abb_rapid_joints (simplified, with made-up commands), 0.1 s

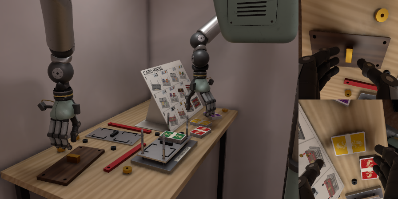R joints 80 74 -124 120 -52 -22 -35, 318 -369 879, 0 1 -100, -96 28 1, 102, tips 0 -61 145, 23 59 147, 0 59 147, -23 59 147. L joints 88 19 -128 73 -52 9 -113, 586 172 888, 0 0 -100, 16 -99 0, 35, tips 0 27 145, 23 -26 147, 0 -26 147, -23 -25 146. Torso joints 881. Base. Camera -42 741 1250, 47 -84 -27, -88 -48 -2
T_ROB_R: MoveAbsJ [79.9,73.8,-123.6,120.0,-51.7,-22.2,-34.6], v10, fine, tool0;
T_ROB_R: g_MoveTo 101.8;
T_ROB_R: Set_thumb [0.0,-60.5,145.3];
T_ROB_R: Set_index [23.0,59.5,146.8];
T_ROB_R: Set_middle [0.0,58.9,147.1];
T_ROB_R: Set_ring [-23.0,59.2,146.9];
T_ROB_L: MoveAbsJ [88.1,18.8,-128.0,73.0,-52.0,8.5,-112.9], v10, fine, tool0;
T_ROB_L: g_MoveTo 35.1;
T_ROB_L: Set_thumb [0.0,27.1,144.7];
T_ROB_L: Set_index [23.0,-25.7,146.8];
T_ROB_L: Set_middle [0.0,-25.7,146.8];
T_ROB_L: Set_ring [-23.0,-25.1,146.3];
Set_torso [880.6];
Set_base [0.0,0.0,0.0];

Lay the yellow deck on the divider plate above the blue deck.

T_ROB_R: MoveAbsJ [79.3,74.3,-124.1,119.0,-50.4,-22.7,-40.2], v80, fine, tool0;
T_ROB_R: g_MoveTo 102.4;
T_ROB_R: Set_thumb [0.0,-60.9,145.2];
T_ROB_R: Set_index [23.0,59.9,146.8];
T_ROB_R: Set_middle [0.0,59.3,147.0];
T_ROB_R: Set_ring [-23.0,59.1,146.8];
T_ROB_L: MoveAbsJ [88.1,18.7,-128.0,72.9,-52.2,8.7,-112.9], v10, fine, tool0;
T_ROB_L: Set_thumb [0.0,27.9,144.8];
T_ROB_L: Set_index [23.0,-26.3,146.3];
T_ROB_L: Set_middle [0.0,-25.4,146.3];
T_ROB_L: Set_ring [-23.0,-25.5,146.3];
Set_base [0.0,0.1,0.0];
